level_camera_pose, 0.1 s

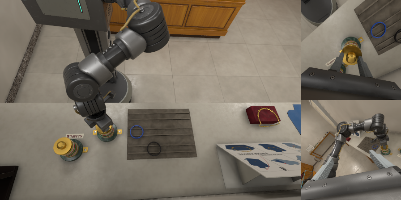R -288 251 477, 87 42 -26, -44 40 -81, 110. L -138 642 203, 0 100 0, 71 0 -71, 42. Base. Camera 765, 8 89 45, 100 -9 0
R428563369587542474456540419110 L465660301500600500571500429042 B500500500

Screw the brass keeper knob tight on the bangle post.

L466661301500600500596500471042
